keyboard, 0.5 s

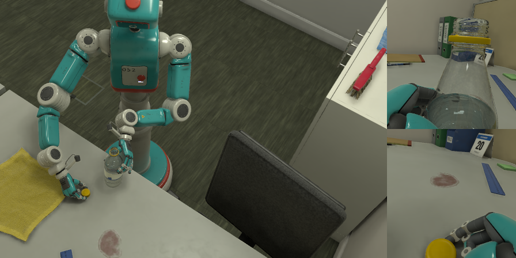R -212 1270 660, 67 74 7, 10 0 -100, 16, tips 10 12 82, 9 46 83, 4 30 42, -7 29 37, -15 28 34. L -117 1168 705, -55 46 -70, -74 12 66, 49, tips 12 7 81, 14 -53 83, 3 -52 84, -8 -51 81, -20 -71 66. Camera 2029, 9 80 60, 99 -11 0

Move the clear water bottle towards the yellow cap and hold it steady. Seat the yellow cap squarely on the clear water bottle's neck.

R> r4 q4 z5 thumb 0 -20 3 index -3 19 5 L> x15
